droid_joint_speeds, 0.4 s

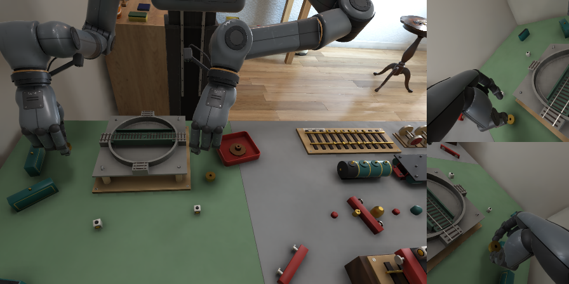R joints -8 19 8 123 26 -79 -6, 482 -354 88, 1 0 -100, 99 15 1, 7, tips 15 30 123, 25 64 125, 6 44 68, -13 40 60. L joints 58 41 -76 113 30 -67 69, 535 -39 121, 1 0 -100, -92 40 -1, 15, tips 17 -24 123, 25 -67 124, 6 -44 74, -13 -40 66. Torso joints 687. Base. Camera 903 -113 510, -68 18 -71, 17 98 9

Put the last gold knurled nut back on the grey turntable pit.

[0.20, 0.22, 0.07, -0.05, 0.60, -0.22, -0.48, 1.00, 0.000, 0.000, 0.000, 0.000, 0.000, 0.000, 0.000, 0.000, -0.006, 0.000, 0.004, -0.008, -0.01, 0.16, -0.03, -0.04, 0.08, 0.26, -0.21, 0.81, 0.000, 0.000, 0.000, 0.000, 0.000, 0.000, 0.000, 0.000, 0.000, 0.000, 0.000, 0.000, 0.001, 0.000, 0.000, 0.000]
